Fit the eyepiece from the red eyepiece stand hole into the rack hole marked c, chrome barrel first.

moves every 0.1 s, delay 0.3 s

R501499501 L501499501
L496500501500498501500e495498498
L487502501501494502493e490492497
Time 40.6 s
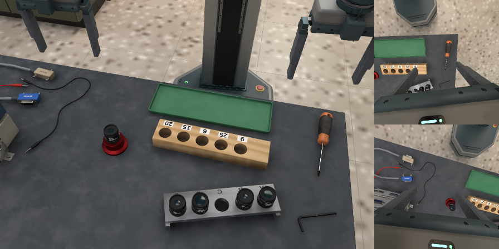C551 R428630417500600500599500487128e393574494 L575623384500600500599500487128e645575428

L475504501502489503500e482492494
L462507500503483504496e474495491
L453509500503479505500
L447510500504476505495
L444511500504475506500
L443511500504474506495
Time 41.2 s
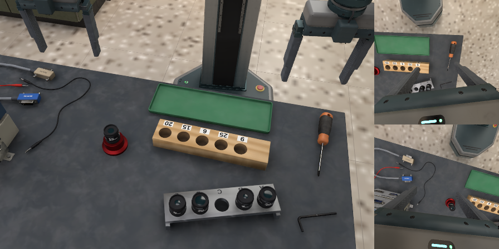C551 R428630417500600500599500487128e393574494 L567624384497600502600503500117e638573426

L443510499504474506500
L443510499504475507495
L443510499504475507500
L443511499504475507496
L443510499504475506500
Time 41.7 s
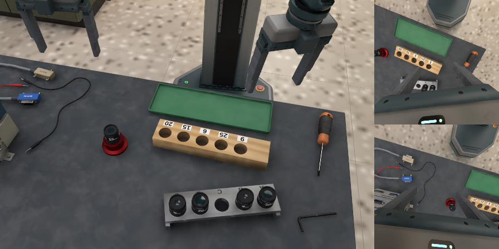C551 R428631417500600500599500487128e393574494 L544629384489599506594508534102e623575422

L443510499504474506495
L443510499504474506500
L443510499503474507495
L444510498503475507500
L444510498503475507495
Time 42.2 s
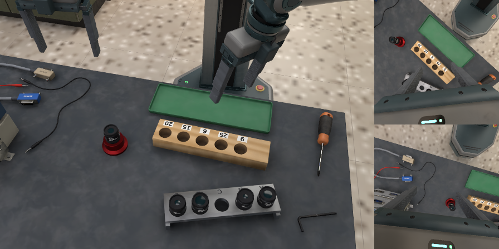C551 R428631417500600500599500487128e393574494 L521633384479598507575512565093e608579420

L444510498504475506500
L444510498504474506496e458506503
L443510498504474506500
L444510497503474507495
L445509497503475507500
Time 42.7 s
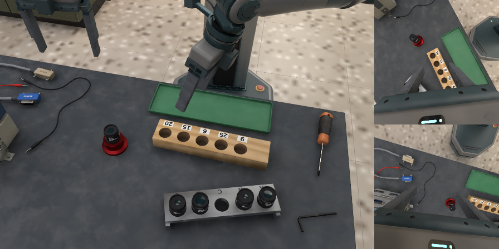C551 R428630417500600500599500487128e393574494 L496638383469595503544512589079e593582420

L448509497503475507495
L454508498504475506500
L462508498504474506497
L468508498503475506500
L471509497503477506497
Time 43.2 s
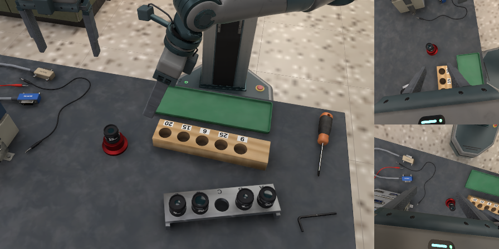C551 R428630417500600500599500487128e393574494 L476642382462592497514509599069e577585423

L467516497502480506500
L462524496502482505500
L464530497502484504500
L473529497502486503500
L485521498501490503500
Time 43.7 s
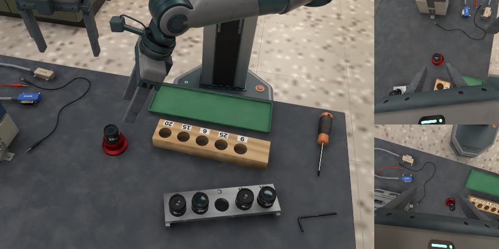C551 R428630417500600500599500487128e393574494 L463647381458590489482503598063e567588427

R502498501
hold
hold
L501499502
hold
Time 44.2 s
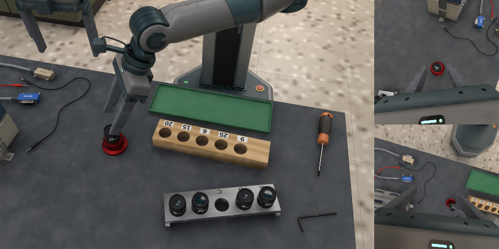C551 R428630417500600500599500487128e393574494 L454656380457589485467500594063e559593430

hold
hold
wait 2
L502498502
L503497502
hold
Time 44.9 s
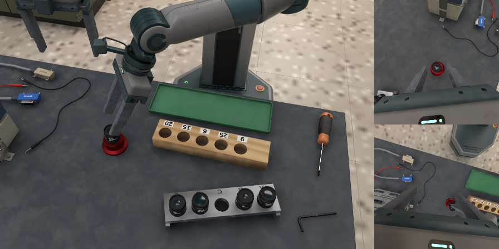C551 R428630417500600500599500487128e393574494 L453656380456589484467500594063e559593430

hold
hold
hold
L500505501500500500496
L498513500500500500493
L496522499
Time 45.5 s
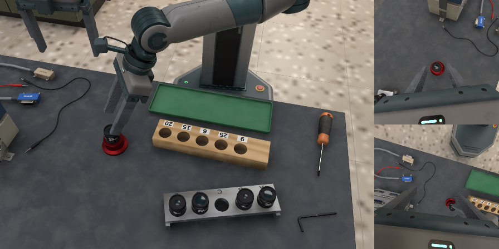C551 R428630417500600500599500487128e393574494 L454656380456589484467500594063e560593429

L495526498
L495525499
L497521499
L498513500
L500507501500500500497
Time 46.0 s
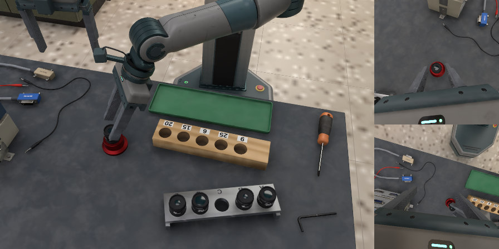C551 R428630417500600500599500487128e393574494 L452664380457589485467500594056e556598431

L501501501500500500497
L501499501500500500460
L501498501500500500460
L501499501500500500490
L502498501499500500490
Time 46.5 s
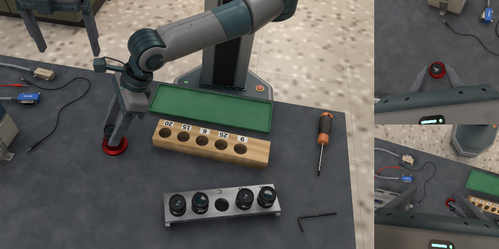C551 R428630417500600500599500487128e393574494 L451667379457589485467500594037e555600433

L502498502499500500490
hold
hold
hold
hold
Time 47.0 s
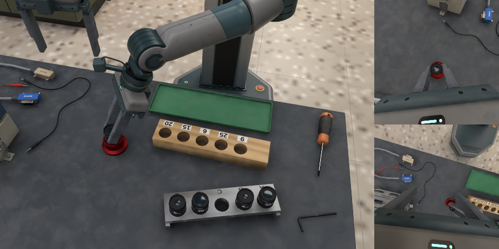C551 R428630417500600500599500487128e393574494 L451667379457589484467501594037e555600432

hold
L501489501
L501479501
L501466501
L504457500
L513451495500499500500
L525448487
L540459477501496500500
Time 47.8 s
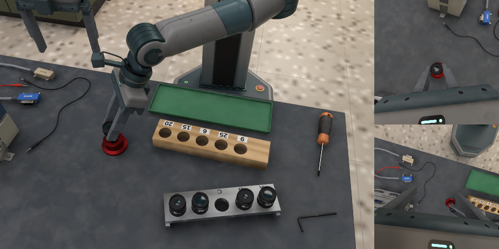C551 R428630417500600500599500487128e393574494 L451661379457589484467501594037e555595432

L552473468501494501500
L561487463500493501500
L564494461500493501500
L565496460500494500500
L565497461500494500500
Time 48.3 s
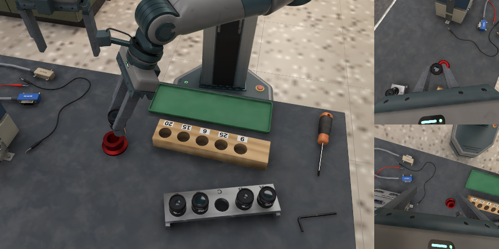C551 R428630417500600500599500487128e393574494 L463646371458589483463500593037e567587427

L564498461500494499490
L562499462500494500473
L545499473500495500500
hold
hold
